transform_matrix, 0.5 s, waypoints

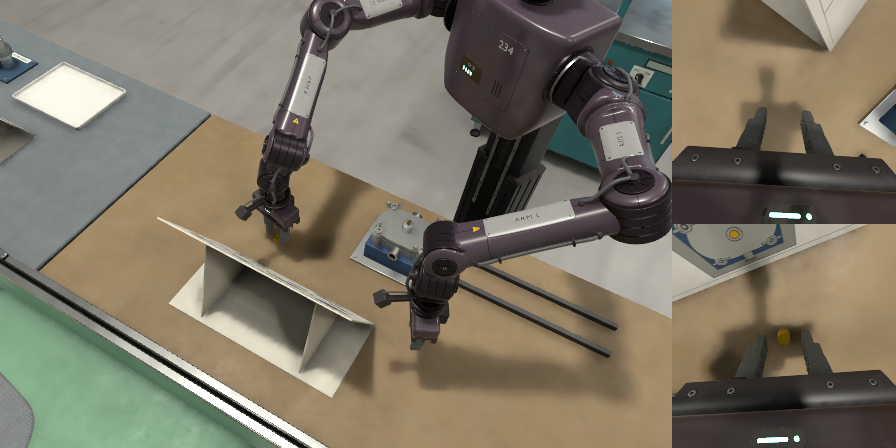R 590 -110 30, 0 0 -100, 21 -98 0, 40. L 506 299 91, -1 0 -100, -60 -80 1, 40. Base. Camera 971 598 1088, -38 -49 -78, -82 56 5
right matrix: 0.978 0.211 -0.003 0.590 0.211 -0.978 -0.002 -0.110 -0.004 0.001 -1.000 0.030; gripper: 0.040
left matrix: 0.801 -0.598 -0.006 0.506 -0.598 -0.801 -0.003 0.299 -0.003 0.006 -1.000 0.091; gripper: 0.040
base: 0.000 0.000 0.000

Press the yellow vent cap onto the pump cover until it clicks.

right matrix: 0.981 0.196 -0.001 0.590 0.196 -0.981 -0.005 -0.110 -0.002 0.005 -1.000 0.018; gripper: 0.000
left matrix: 0.801 -0.598 -0.006 0.506 -0.598 -0.801 -0.002 0.298 -0.003 0.005 -1.000 0.091
